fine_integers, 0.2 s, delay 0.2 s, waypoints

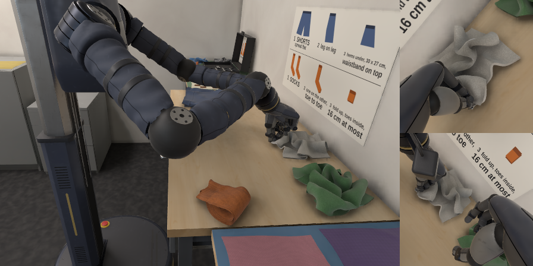R 596 -186 256, 13 5 -99, 93 34 14, 29, tips 15 16 124, 15 77 125, 6 43 75, -10 40 66, -21 39 59. L 664 -32 159, 0 0 -100, -96 29 0, 0, tips 11 -42 125, 17 -48 125, 6 -44 65, -10 -41 57, -22 -41 52. Base. Camera 234 -888 624, 14 88 -45, 99 -14 4
59637,-18575,25560,17531,24992,1766,2926,1495,1593,12414,1504,7732,12506,623,4307,7472,-994,4029,6627,-2137,3920,5949,66364,-3214,15934,-18681,25255,-25,0,1116,-4204,12537,1712,-4818,12465,649,-4400,6458,-960,-4091,5745,-2151,-4059,5198,0,0,0

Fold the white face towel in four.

59732,-18566,25487,17506,25018,1805,2911,1509,1548,12414,1507,7739,12504,621,4308,7483,-998,3990,6616,-2098,3923,5933,65912,-2728,18251,-18574,25363,-86,22,1891,-7716,10928,2385,-1852,10697,650,-4495,6295,-1000,-4278,5580,-2150,-4154,5108,0,1,10
